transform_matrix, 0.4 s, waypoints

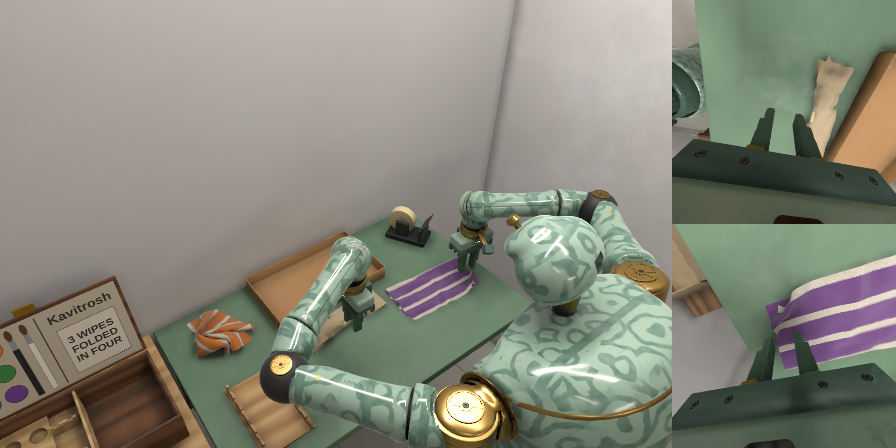R 532 -237 32, 0 2 -100, 12 99 2, 27. L 507 174 111, 0 -1 -100, 100 -3 0, 27. Base. Camera -165 651 1087, 64 -42 -64, -57 -82 -4
right matrix: -0.993 0.120 0.003 0.532 0.120 0.993 0.017 -0.237 -0.001 0.018 -1.000 0.032; gripper: 0.027
left matrix: 0.030 1.000 0.001 0.507 1.000 -0.030 -0.008 0.174 -0.008 0.001 -1.000 0.111; gripper: 0.027
base: 0.000 0.000 0.000

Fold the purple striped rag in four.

right matrix: -0.996 0.088 0.005 0.539 0.088 0.996 0.010 -0.191 -0.004 0.010 -1.000 0.023
left matrix: 0.030 1.000 0.001 0.508 1.000 -0.030 -0.008 0.174 -0.008 0.001 -1.000 0.111
